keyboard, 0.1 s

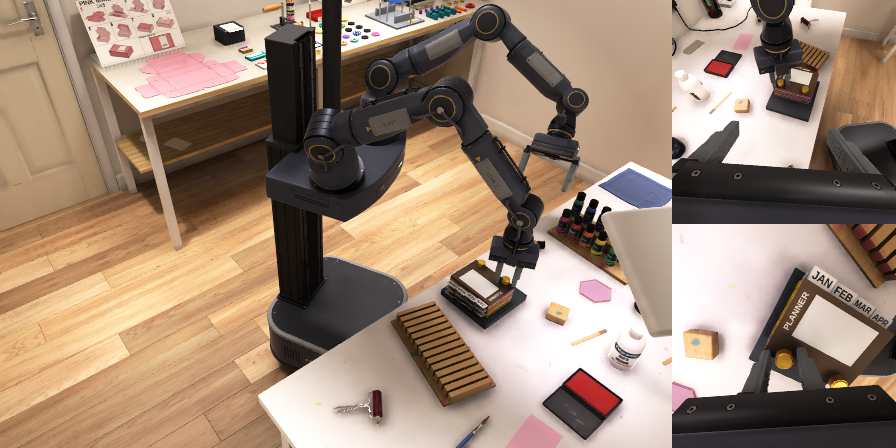R 440 985 960, 0 100 0, -95 0 32, 32. L 547 813 1155, -37 69 -62, -80 10 59, 110. Base. Camera 1826, 0 64 77, 100 0 0

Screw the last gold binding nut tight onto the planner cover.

R> a1 f1 q7 x32
